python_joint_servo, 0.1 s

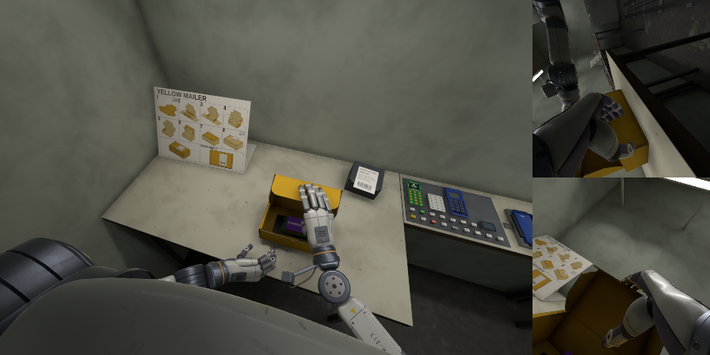R joints -4 23 -49 112 -93 -27 102, 451 15 1027, 79 38 -49, 44 21 87, 96, tips 15 -12 123, 21 106 124, 4 109 125, -13 107 122, -28 104 102. L joints -29 43 -35 121 -2 -5 -56, 316 108 907, 88 -9 -47, 11 99 0, 56, tips 15 -11 124, 21 -82 125, 4 -82 125, -12 -82 122, -28 -84 109. Torso joints 860. Head 18 52. Camera 119 23 1565, 59 19 -79, 31 -95 0
right.servo_j([-0.071, 0.408, -0.856, 1.956, -1.616, -0.474, 1.783])
right.gripper.move(0.096)
right.move_thumb(0.015, -0.012, 0.123)
right.move_index(0.021, 0.106, 0.124)
right.move_middle(0.004, 0.109, 0.125)
right.move_ring(-0.013, 0.107, 0.122)
right.move_little(-0.028, 0.104, 0.102)
left.servo_j([-0.499, 0.752, -0.608, 2.108, -0.039, -0.081, -0.986])
left.gripper.move(0.056)
left.move_thumb(0.015, -0.011, 0.124)
left.move_index(0.021, -0.082, 0.125)
left.move_middle(0.004, -0.082, 0.125)
left.move_ring(-0.012, -0.082, 0.122)
left.move_little(-0.028, -0.084, 0.109)
torso.move(0.860)
head.move(0.315, 0.909)

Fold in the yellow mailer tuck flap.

right.servo_j([-0.065, 0.408, -0.864, 1.922, -1.639, -0.479, 1.819])
right.gripper.move(0.089)
right.move_thumb(0.015, -0.013, 0.122)
right.move_index(0.021, 0.096, 0.127)
right.move_middle(0.004, 0.106, 0.125)
left.servo_j([-0.497, 0.753, -0.609, 2.107, -0.038, -0.082, -0.985])
left.gripper.move(0.055)
left.move_thumb(0.015, -0.012, 0.124)
